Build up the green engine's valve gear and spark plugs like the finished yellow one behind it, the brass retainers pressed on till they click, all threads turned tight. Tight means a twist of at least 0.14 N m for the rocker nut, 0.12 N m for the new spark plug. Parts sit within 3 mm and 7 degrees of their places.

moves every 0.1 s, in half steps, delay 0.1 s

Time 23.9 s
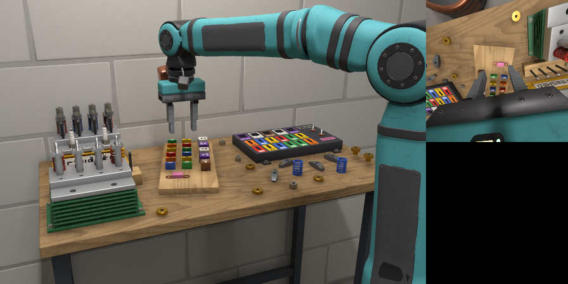C520 R481590513500600499407499464048

R672544552
R671542551
R671544551
R671544551
R672544552
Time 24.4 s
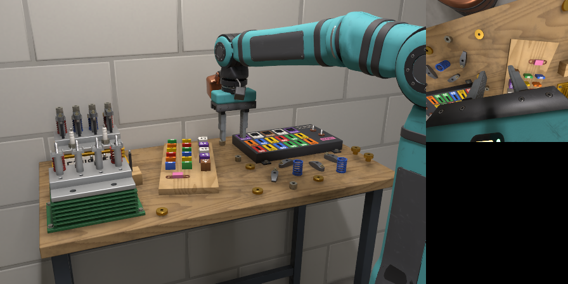C520 R514598523499600499407499464048

R672542553
R669544550
R655546546
R634550540
R598552529
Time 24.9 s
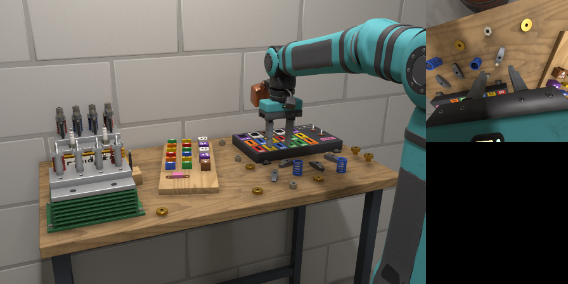C520 R546607533499600499407499464048

R561550518
R531536509
hold
hold
hold
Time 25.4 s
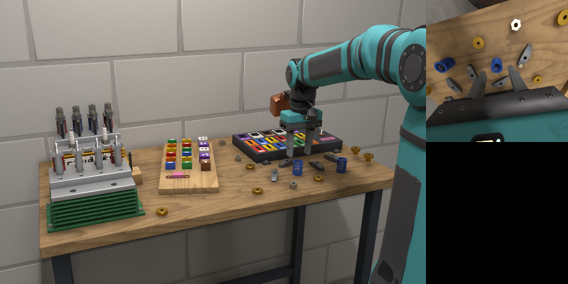C520 R559616537500600499407500464048

hold
R501516498
R501534498
R501546498
R501546498
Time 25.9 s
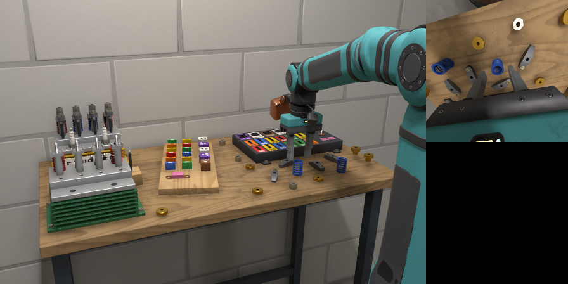C520 R559619537500600500407500464048

R501532496
hold
hold
R501500498
R501500498502500501460
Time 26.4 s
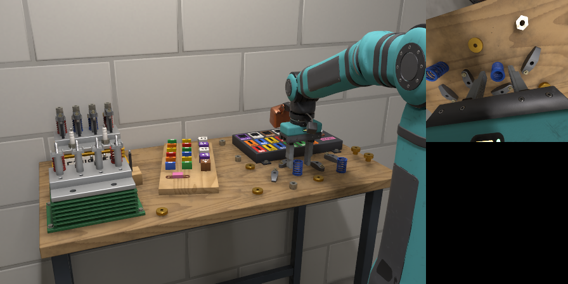C520 R560625537500600500407500464048

R501498498502500501460
R501498498500500500461
hold
R500498500500500500500
hold
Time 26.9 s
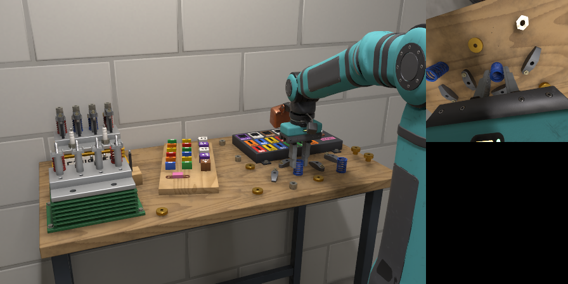C520 R560625537500600500407500464028

hold
R499476498
R493452496
R472420488
R444398479
R405394468
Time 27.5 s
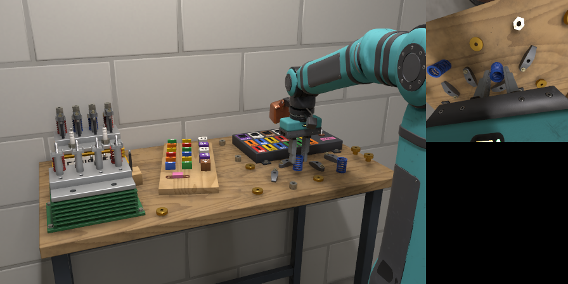C520 R559619537500600500407500464028

R373400456
R350418449
R339432446
R333442444
R332448441
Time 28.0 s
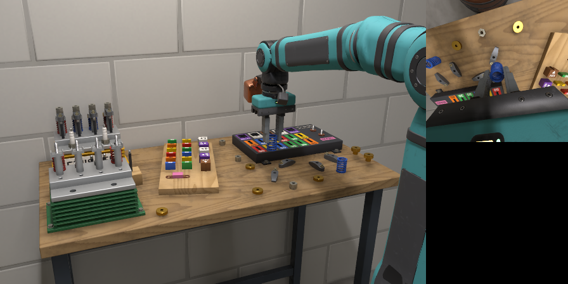C520 R535602529501600501407501464028

R330450441
R328452440
R328452440
R327452442
R327452442
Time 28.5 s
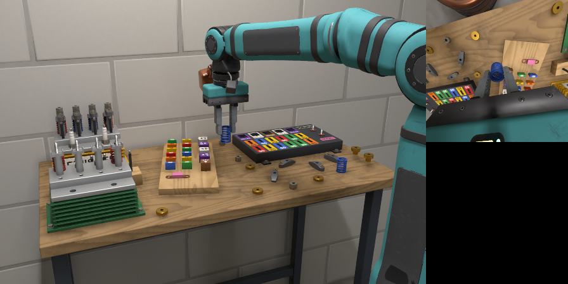C520 R503592519501600501407501464028

R327452442
R328452440
R327452442
R327452442
R327454442
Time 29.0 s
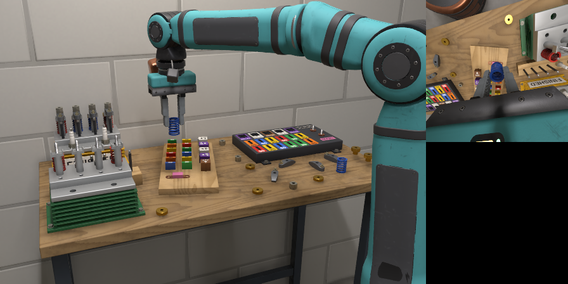C520 R469583508500600501407501464028

R327456442
R329460443
R331470443
R339486446
R366512454
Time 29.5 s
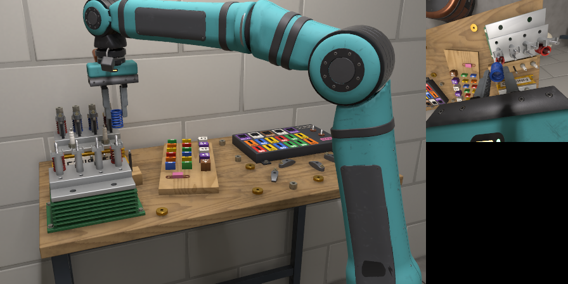C520 R436575497500600500407500464028

R396536465
R436550477
R467552486
R487540494
hold
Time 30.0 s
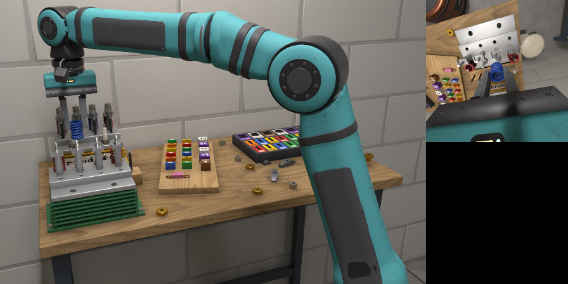C520 R416582491500600500407500464028

hold
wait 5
R504496499
hold
hold
R504508499
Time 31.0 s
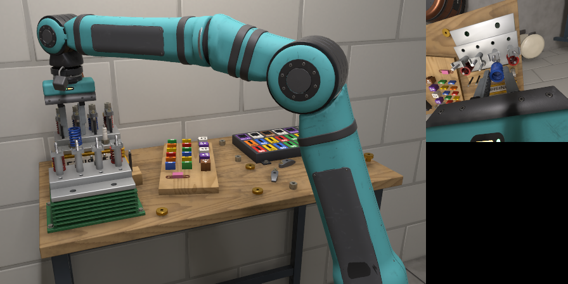C520 R415584491500600500407500464028

R504520499
R504538499
R504548499
R502556501
R502556499
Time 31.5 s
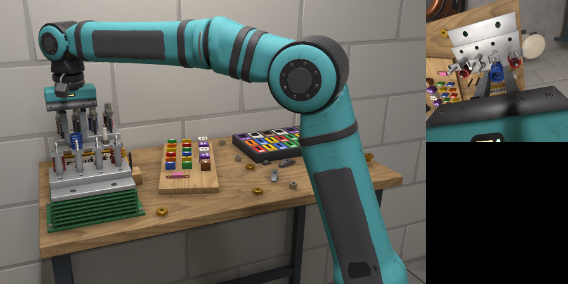C520 R416590491500600500407500464028

R502548501
R502536499
R502522499
hold
hold
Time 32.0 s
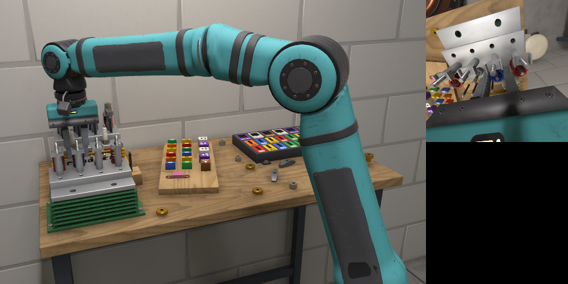C520 R415598491500600500407500464028

hold
hold
R504496499500500500510
hold
hold
hold
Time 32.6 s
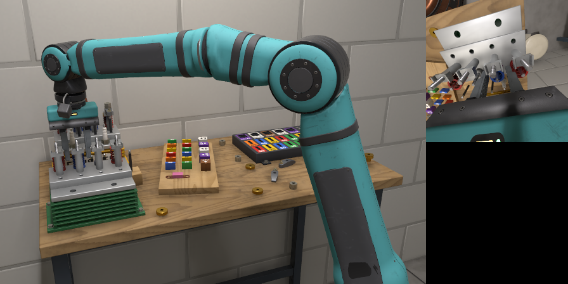C520 R416599491500600500407500464038

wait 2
R502476501
R502452501
R504422499
R510404501500500500510
R531404507
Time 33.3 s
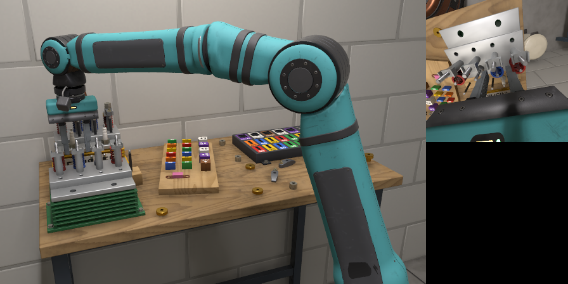C520 R416592491500600500407500464038

R560420516
R602446528
R637470537
R660494544
R670510547
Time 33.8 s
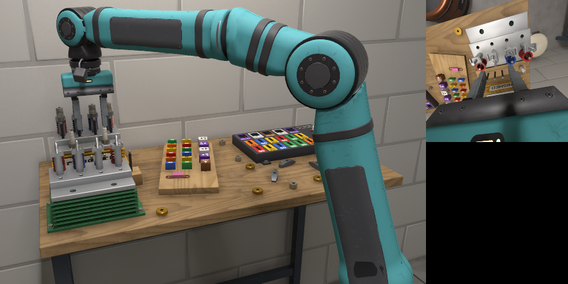C520 R428580495500600500407500464048

R674522548
R674526548
R674528548
R674528548
R676530548
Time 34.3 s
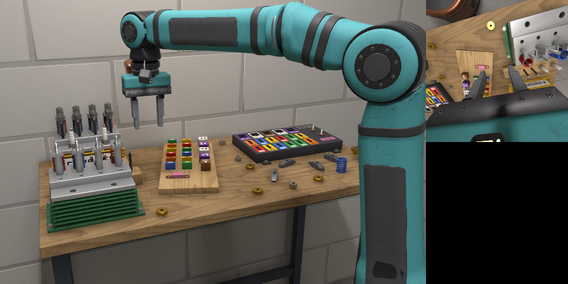C520 R464584505499600500407499464048

R676530548
R676530548
R673530550
R674530548
R674530548
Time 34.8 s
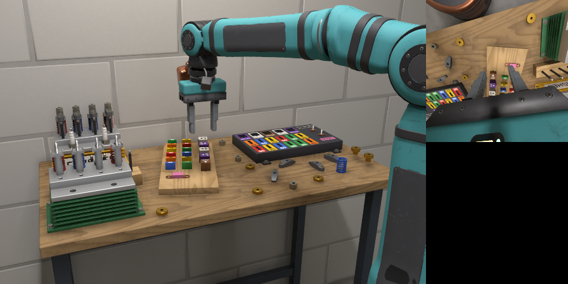C520 R494590513499600500407499464048

R676530548
R675528550
R673528550
R673530550
R673530550
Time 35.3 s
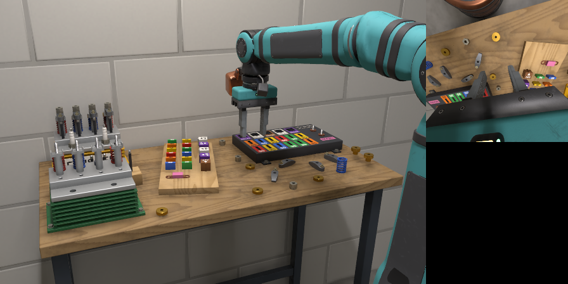C520 R531596524499600500407499464048

R675530550
R675530550
R676530548
R674532548
R669534548
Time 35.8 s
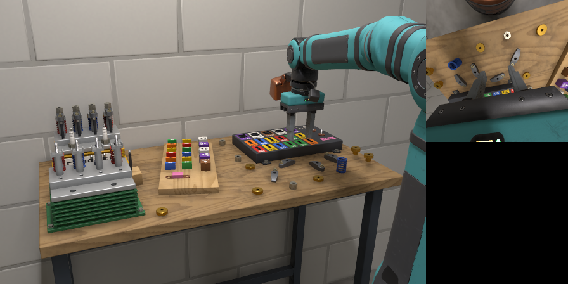C520 R561602532499600500407499464048

R656544544
R633552538
R594558526
R558556515
R527540506
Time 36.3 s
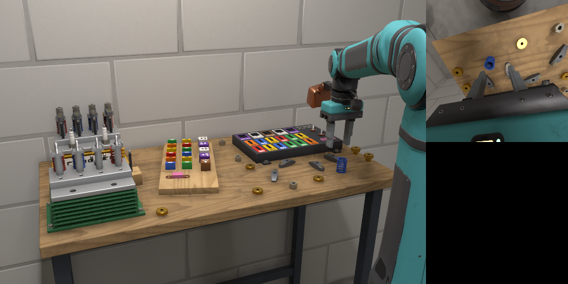C520 R589611540499600500407499464048

R511522503
hold
hold
hold
hold
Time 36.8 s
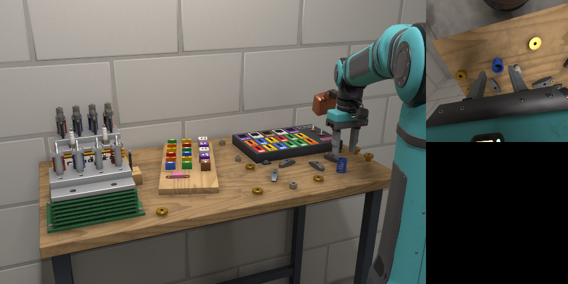C520 R593616542500600500407500464048

hold
hold
R497498497
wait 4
R499516496
R501534496
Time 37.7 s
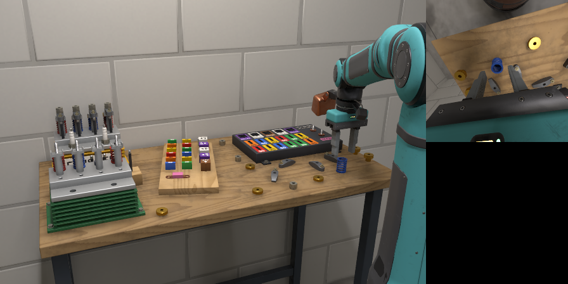C520 R593617542500600500407500464048

R501546496
R501544498
R501530498
hold
hold
